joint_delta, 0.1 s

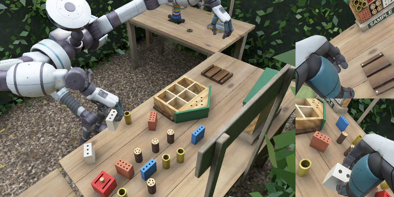R joints 22 116 22 121 94 -49 34, 674 -350 164, 0 0 -100, 98 21 0, 30, tips 22 32 153, 29 82 155, 6 83 154. L joints 154 51 -106 62 107 -65 -9, 940 471 245, 1 0 -100, -95 30 0, 51, tips 21 -23 153, 30 -94 155, 6 -93 154. Torso joints 248. Camera 1230 -882 940, -40 62 -68, 87 49 -7

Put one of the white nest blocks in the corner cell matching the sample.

R442547558476567533432485t502522494i500485496m500493498 L499500500499500500499500t500500500i500500500m500500500
